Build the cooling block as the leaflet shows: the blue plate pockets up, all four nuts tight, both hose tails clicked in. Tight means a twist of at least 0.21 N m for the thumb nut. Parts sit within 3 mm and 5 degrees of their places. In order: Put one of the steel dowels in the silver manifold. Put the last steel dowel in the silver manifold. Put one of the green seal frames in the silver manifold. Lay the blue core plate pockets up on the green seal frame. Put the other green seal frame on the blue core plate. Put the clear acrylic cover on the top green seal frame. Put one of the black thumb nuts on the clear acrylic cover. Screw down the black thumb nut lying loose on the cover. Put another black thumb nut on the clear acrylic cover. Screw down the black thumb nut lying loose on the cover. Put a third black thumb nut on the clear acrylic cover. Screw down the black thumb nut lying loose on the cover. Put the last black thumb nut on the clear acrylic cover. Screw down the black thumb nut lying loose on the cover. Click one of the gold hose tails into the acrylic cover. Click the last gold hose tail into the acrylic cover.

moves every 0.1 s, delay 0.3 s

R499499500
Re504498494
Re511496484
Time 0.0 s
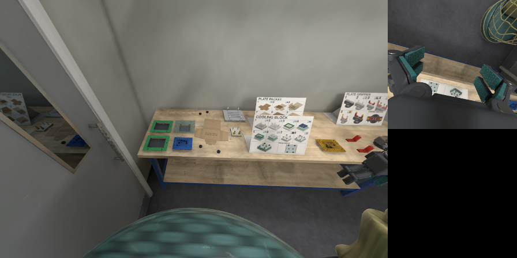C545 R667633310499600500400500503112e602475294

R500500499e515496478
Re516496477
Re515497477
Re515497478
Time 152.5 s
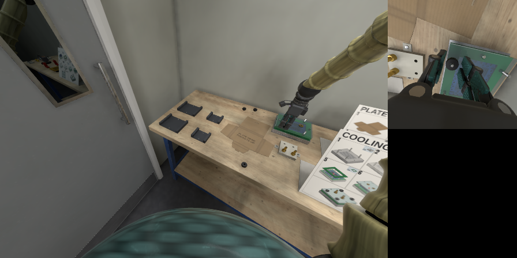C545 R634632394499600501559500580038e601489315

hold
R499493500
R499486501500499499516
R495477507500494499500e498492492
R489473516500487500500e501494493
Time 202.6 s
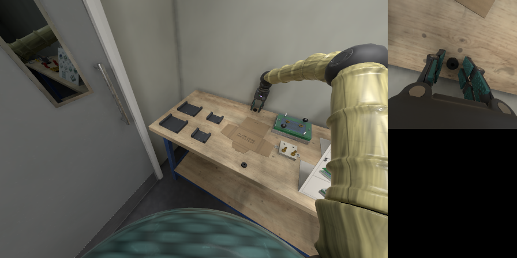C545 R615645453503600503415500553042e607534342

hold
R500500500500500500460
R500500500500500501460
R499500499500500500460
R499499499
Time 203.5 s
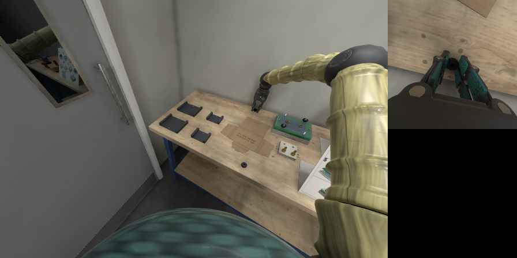C545 R615646453503600504415500553025e607535343

hold
hold
R499493498
R498485496e504491494
R499472491
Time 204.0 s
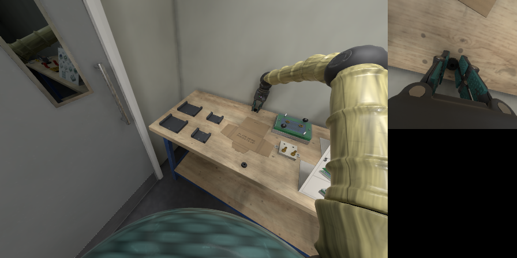C545 R615646453502600504415500553024e608535343

R501461485
R505454479500497500500
R509455475499492500500
R516470477498481500500
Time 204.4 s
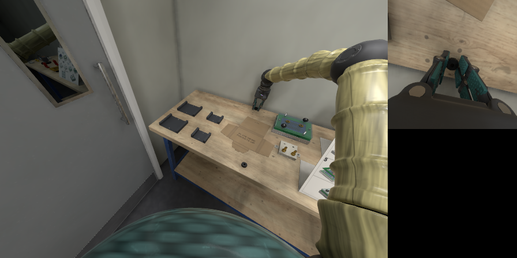C545 R615640451502600504415500553024e609530340

R523486481498470500500e530497479
R526497484498465500500e533506481
R525498485499464500500e531508482
R523497484499464499500e528508482
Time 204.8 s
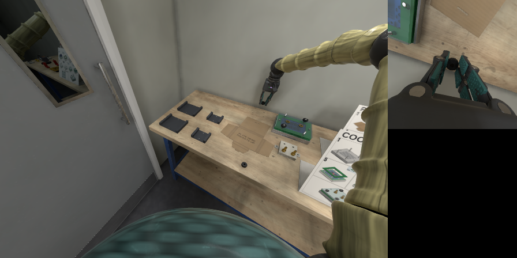C544 R619622442502600504408500540024e616517330

R523496484499464499500
R524497485499464499500
R525499484499464499500
R524498484499464500500
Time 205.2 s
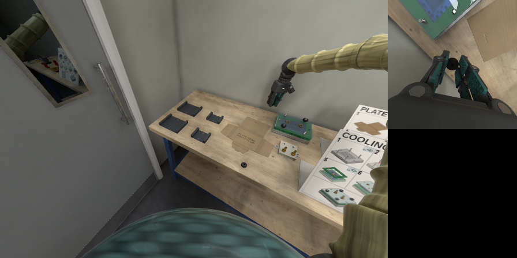C545 R630622435500600503401501487024e629520321

R524497484499465500500e523511483
R523497486499466499500e521512484
R521499486499468499500
R516505490499475499500
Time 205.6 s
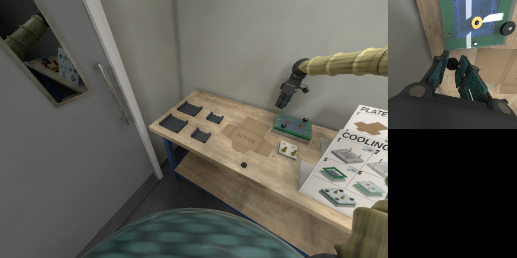C545 R641621428500600502422501437024e639523314

R510510493499483500500
R505511496500492500500
R501509499
R499505500
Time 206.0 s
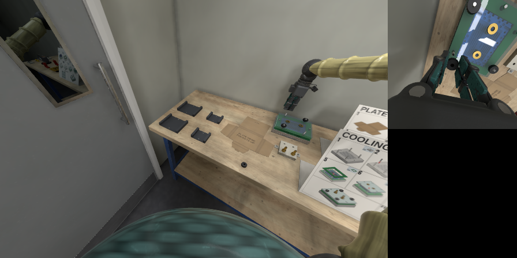C544 R650621423500600500458500409024e647528308

hold
hold
hold
hold
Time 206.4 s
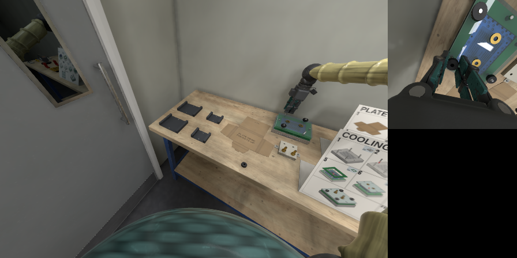C545 R651625422499600500464500407024e648530308

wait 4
R500501500
R500502500
R500504500
R500504500
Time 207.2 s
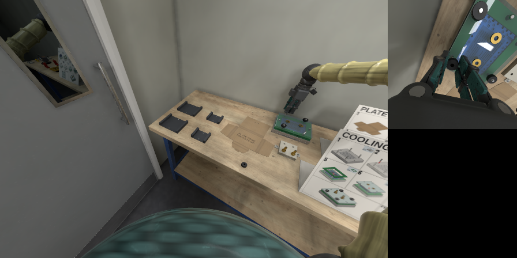C545 R651625422499600500464500407024e648530308

R500505500
R500505500500500499500
R500506500
R500505500
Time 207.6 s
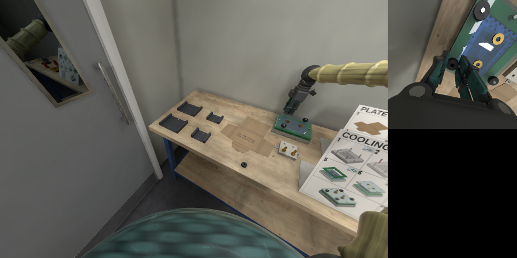C545 R652627422499600500464500407024e648531308

R500505500
R500505500
R500504499
R500503500
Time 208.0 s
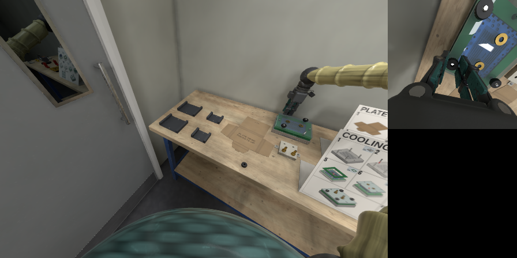C545 R652630423500600500464500407024e648531309

hold
hold
R500501500500514500504e500499500
R499500499500530500500
R499499499500543500500
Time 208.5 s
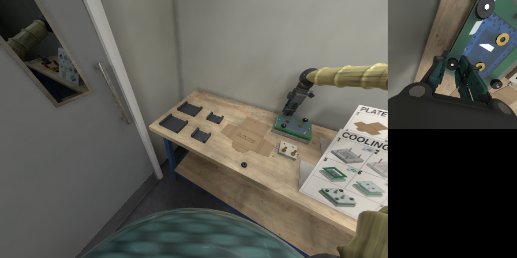C544 R652631423500600500464500407024e648532309

R499499500500551500500e489489506
R499499500499554500500
R499499500500554500500
R499499500500554500500e486486507
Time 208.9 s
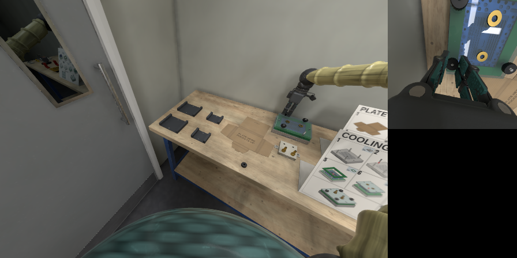C545 R651631422500600500425500434025e646529310

R499499500500555500500
R499499500500556500500
R499499500500556500500e481487510
R499499500500557501500
